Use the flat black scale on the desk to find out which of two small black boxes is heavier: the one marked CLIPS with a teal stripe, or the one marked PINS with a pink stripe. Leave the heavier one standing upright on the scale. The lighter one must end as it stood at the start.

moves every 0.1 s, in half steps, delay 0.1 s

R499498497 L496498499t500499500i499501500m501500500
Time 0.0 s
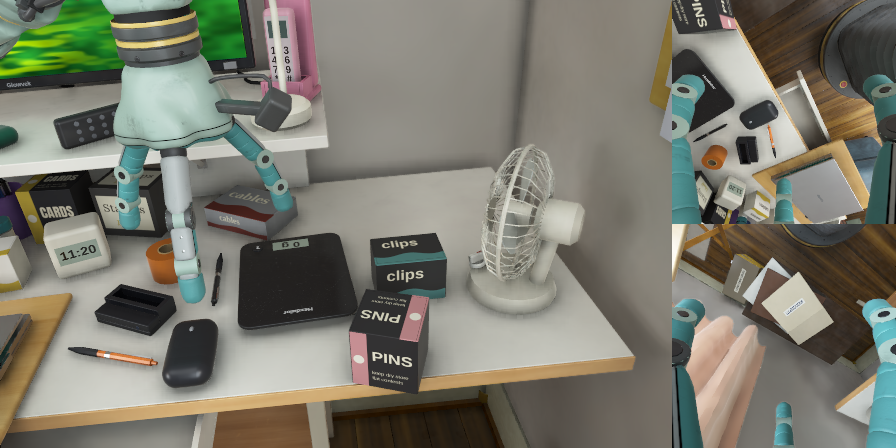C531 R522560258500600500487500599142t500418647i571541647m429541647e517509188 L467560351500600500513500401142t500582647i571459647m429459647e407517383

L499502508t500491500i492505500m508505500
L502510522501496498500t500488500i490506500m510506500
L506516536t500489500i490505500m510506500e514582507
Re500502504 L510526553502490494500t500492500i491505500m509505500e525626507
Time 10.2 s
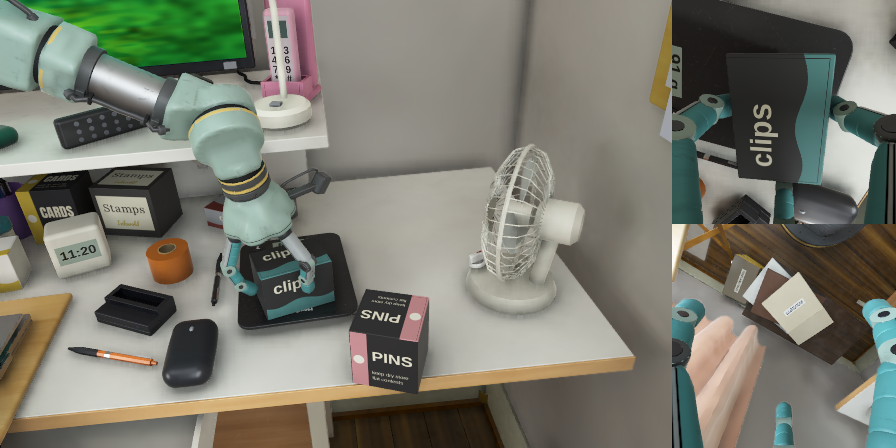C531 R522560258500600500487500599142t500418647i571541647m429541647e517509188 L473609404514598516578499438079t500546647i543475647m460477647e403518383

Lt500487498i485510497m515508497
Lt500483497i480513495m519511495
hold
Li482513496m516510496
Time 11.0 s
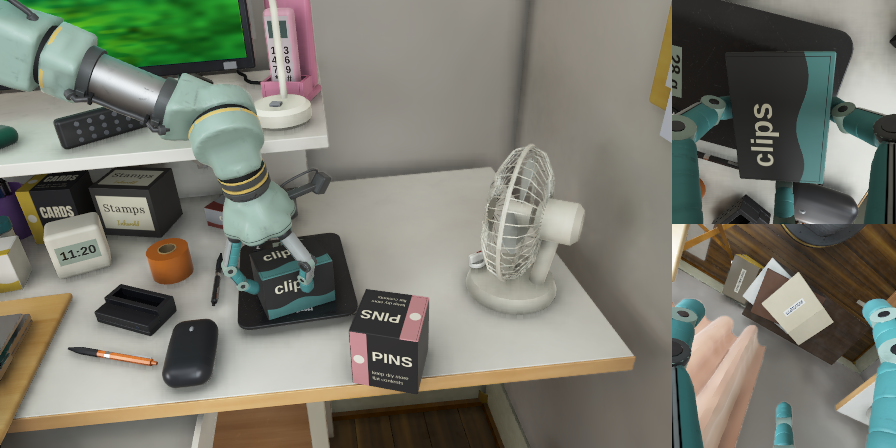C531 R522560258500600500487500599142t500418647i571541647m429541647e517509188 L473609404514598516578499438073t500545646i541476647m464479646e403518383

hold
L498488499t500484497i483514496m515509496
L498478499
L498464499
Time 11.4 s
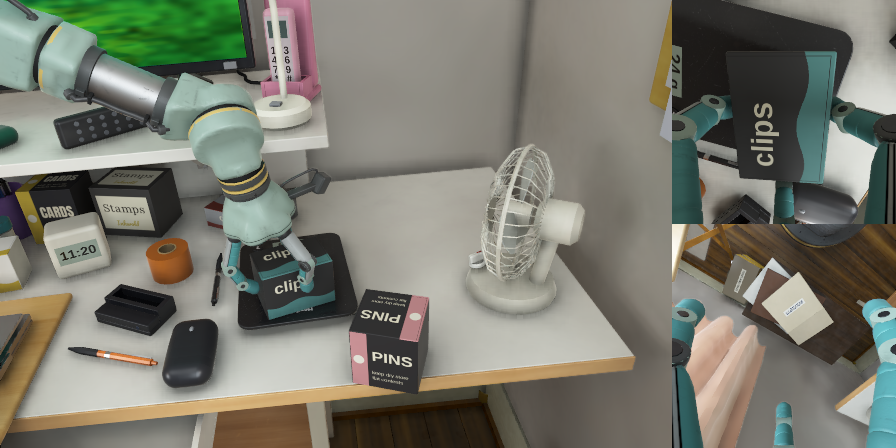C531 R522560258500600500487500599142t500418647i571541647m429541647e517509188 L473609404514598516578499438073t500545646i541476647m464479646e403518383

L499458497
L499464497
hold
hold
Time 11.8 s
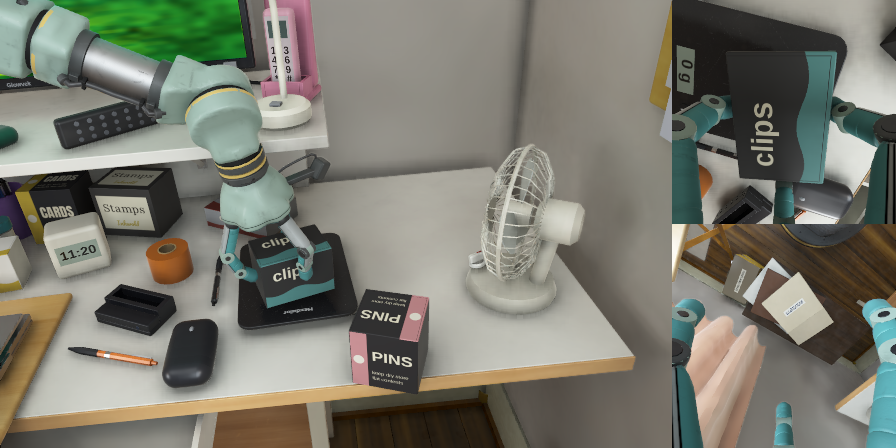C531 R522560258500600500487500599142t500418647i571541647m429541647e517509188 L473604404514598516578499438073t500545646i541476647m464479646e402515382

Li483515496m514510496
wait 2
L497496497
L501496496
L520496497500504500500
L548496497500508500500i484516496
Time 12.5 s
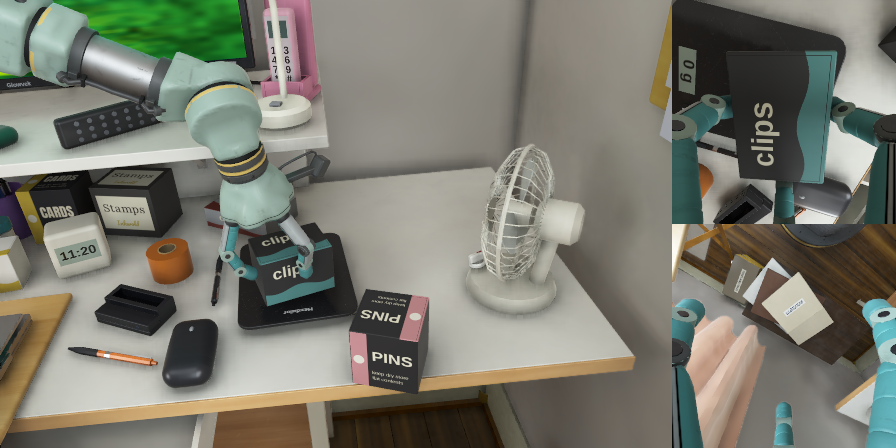C531 R522560258500600500487500599142t500418647i571541647m429541647e517509188 L473603404514598516578499438073t500545646i541476647m464480646e402515382

L582496498500516500500
L608496502502522501500
L624498512500528500500e595690497
L631498521500530500500e622670481
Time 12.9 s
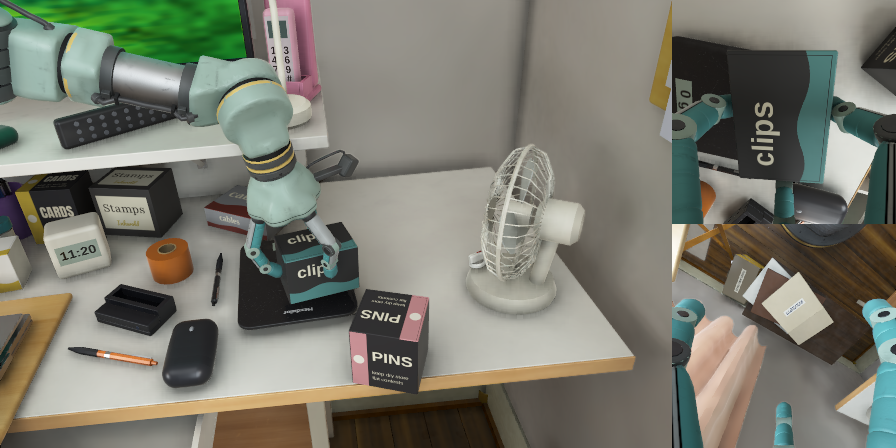C531 R522560258500600500487500599142t500418647i571541647m429541647e517509188 L484603404515598515573500432073t500546647i542477647m464480646e408528384

L631502533500530500500
L624510540500530500500
L595530537503522499500
L562548527503514499500
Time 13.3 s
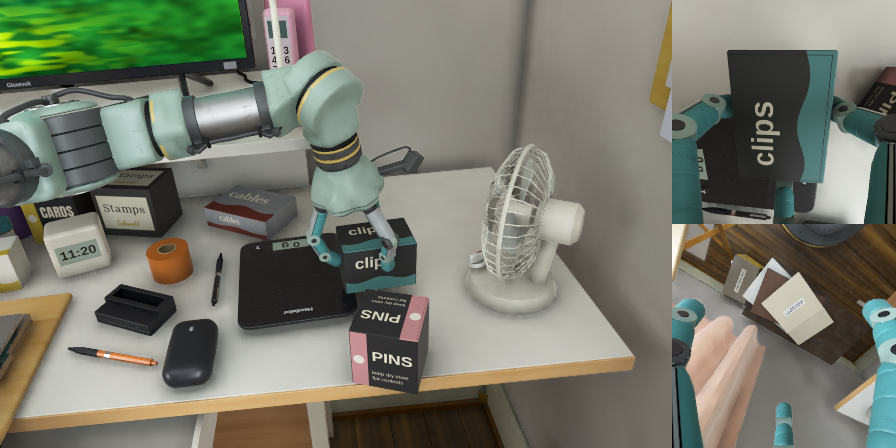C531 R522560259500600500487500599142t500418647i571541647m429541647e517509188 L505605409517598512562499421073t500546647i542477647m464480646e427551381

L530550516
L510540508m513510497
L501522503
hold
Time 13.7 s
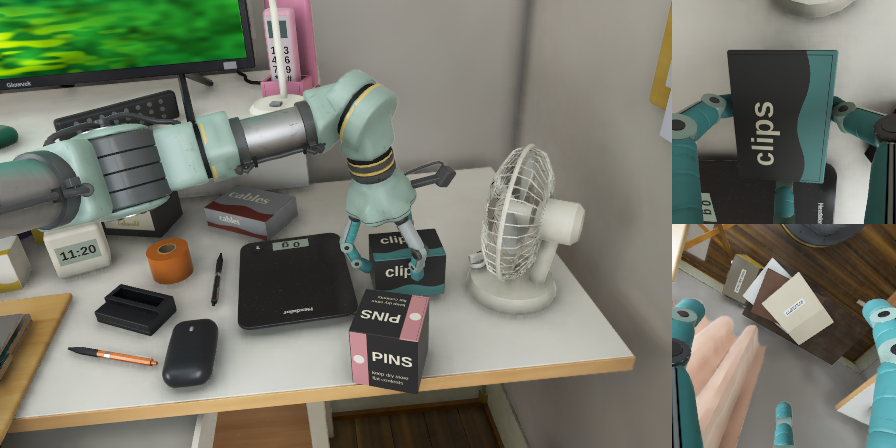C531 R522560258500600500487500599142t500418647i571541647m429541647e517509188 L514612413518598511557499418073t500546647i542477647m465480646e438556377

hold
hold
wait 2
Lt500492499i492508499m506505499
Lt500499500i500500501m500500501
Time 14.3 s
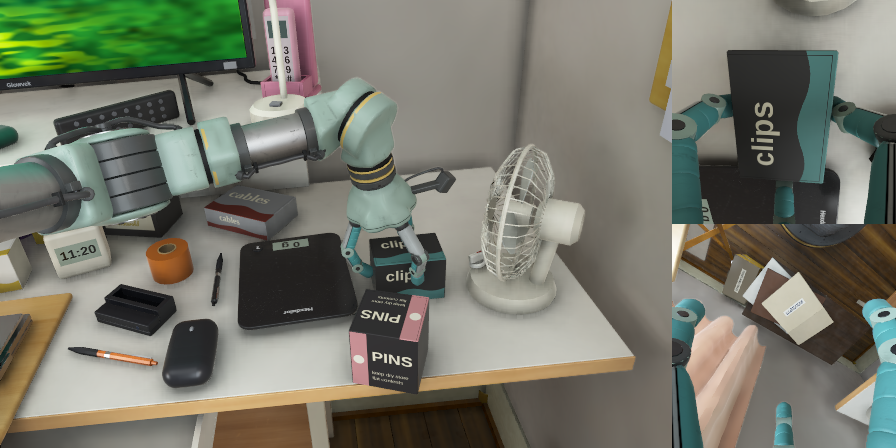C531 R522560258500600500487500599142t500418647i571541647m429541647e517509188 L514614413518598512557499418073t500546647i542477647m464480646e438557377

L497496497t500501500i501499500m499499500
Lt500503500i502499500m498499500
Lt500504500i503499500m497499500
L499496497500502500500t500507500i506497500m490495500
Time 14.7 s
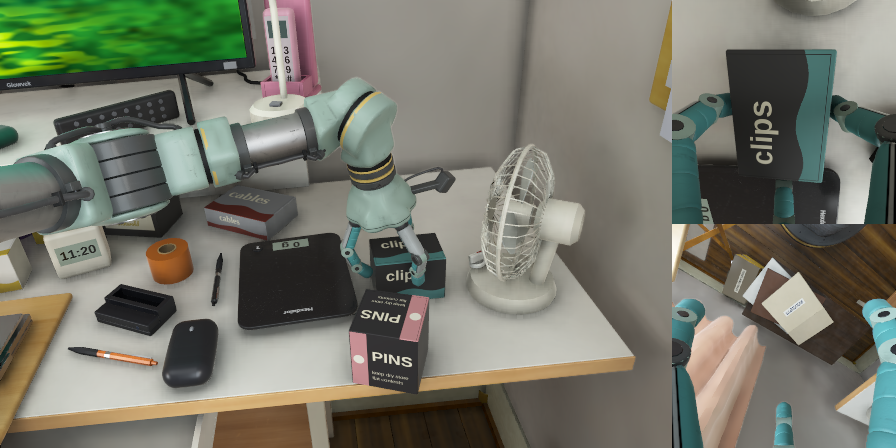C531 R522560258500600500487500599142t500418647i571541647m429541647e517509188 L514614413518598512557499418077t500547647i544475647m463479647e438557377

Lt500514500i513493499m484490500
Lt500514500i511493499m484490500
L497496497500500500500
Li502498500
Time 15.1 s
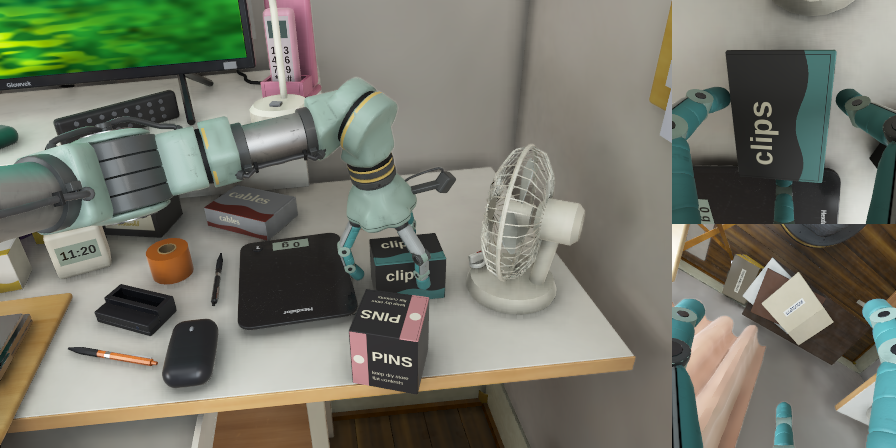C531 R522560258500600500487500599142t500418647i571541647m429541647e517509188 L514614413518598511556499417106t500561647i555469647m449470647e438557377

hold
hold
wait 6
L499482497
L499460497
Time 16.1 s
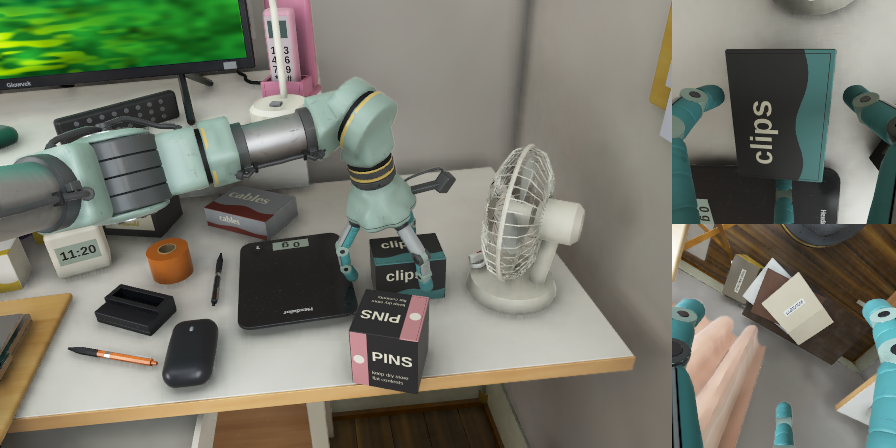C531 R522560258500600500487500599142t500418647i571541647m429541647e517509188 L514614413518598511556499417114t500565647i557467647m444467647e438557377

L502428494
L505398487
L510398467504508501500
L515422444507522505500
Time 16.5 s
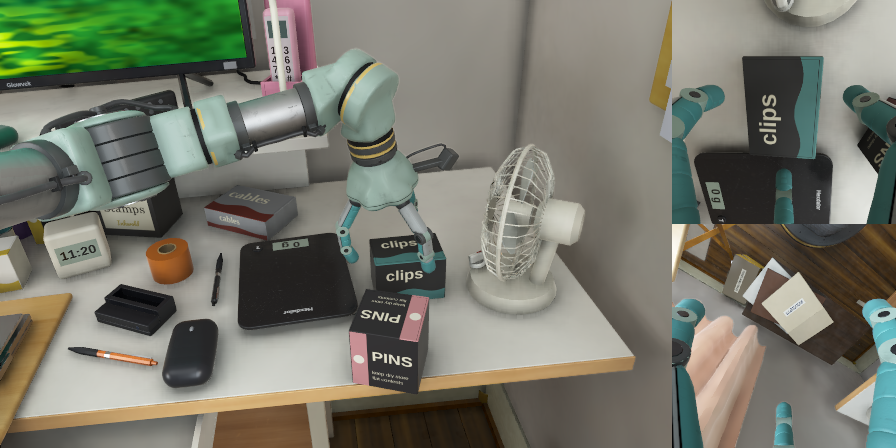C531 R522560258500600500487500599142t500418647i571541647m429541647e517509188 L514603412518598511556499417114t500565647i557467647m444467647e438553378

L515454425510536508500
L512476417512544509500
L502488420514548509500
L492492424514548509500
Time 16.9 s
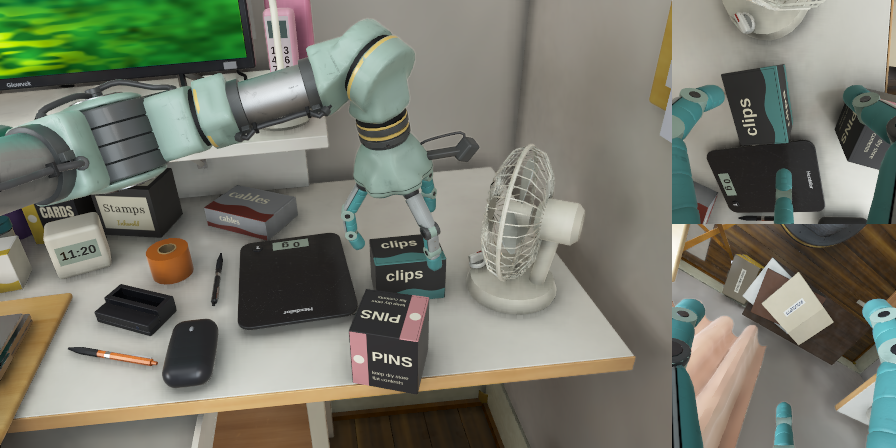C531 R522560258500600500487500599142t500418647i571541647m429541647e517509188 L517595401517598514540506408114t500565647i557467647m444467647e438548379

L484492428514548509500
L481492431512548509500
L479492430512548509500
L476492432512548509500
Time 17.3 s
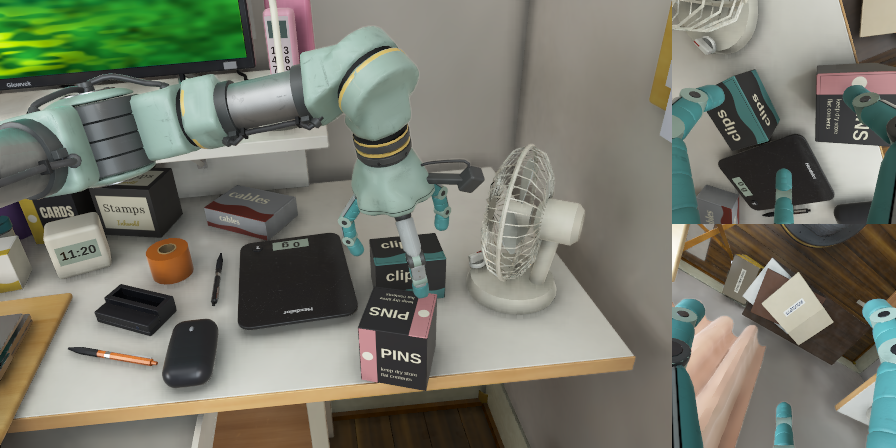C531 R522560258500600500487500599142t500418647i571541647m429541647e517509188 L515595391516597517517514402114t500565647i557467647m444467647e436547380

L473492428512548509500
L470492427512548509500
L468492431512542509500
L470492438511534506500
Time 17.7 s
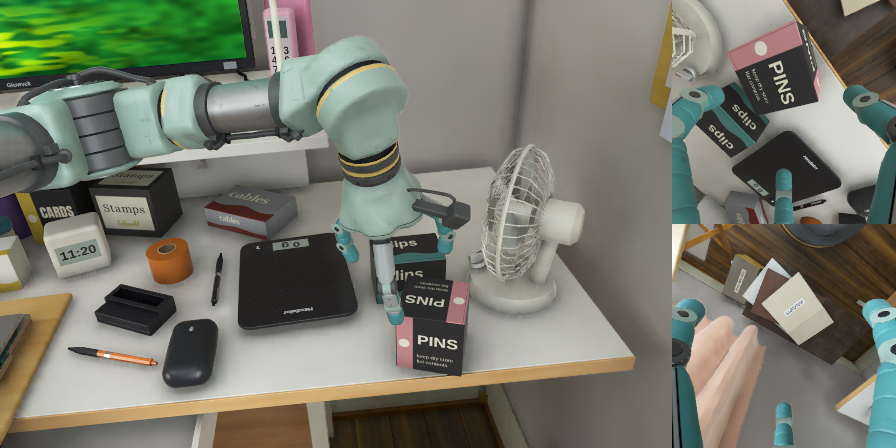C531 R522560258500600500487500599142t500418647i571541647m429541647e517509188 L511594379516597520487522403114t500565647i557467647m444467647e433545381

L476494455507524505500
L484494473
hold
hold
